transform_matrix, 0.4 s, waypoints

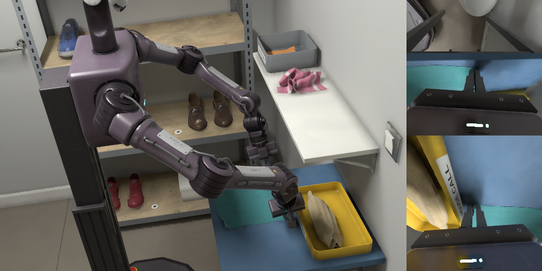R 564 -160 22, 16 37 -91, -98 0 -18, 8. L 551 82 20, 16 -38 -91, 99 1 17, 2. Base. Camera 240 -1318 1207, 4 82 -57, 99 -12 -9
right matrix: 0.067 -0.984 0.163 0.564 -0.927 -0.002 0.374 -0.160 -0.368 -0.176 -0.913 0.022; gripper: 0.008
left matrix: 0.058 0.985 0.161 0.551 0.927 0.007 -0.376 0.082 -0.371 0.172 -0.913 0.020; gripper: 0.002
base: 0.000 0.000 0.000

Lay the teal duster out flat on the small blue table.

right matrix: 0.072 -0.982 0.175 0.566 -0.927 -0.001 0.375 -0.161 -0.368 -0.189 -0.911 0.021; gripper: 0.015
left matrix: 0.063 0.983 0.173 0.555 0.927 0.006 -0.376 0.084 -0.370 0.184 -0.911 0.019; gripper: 0.017
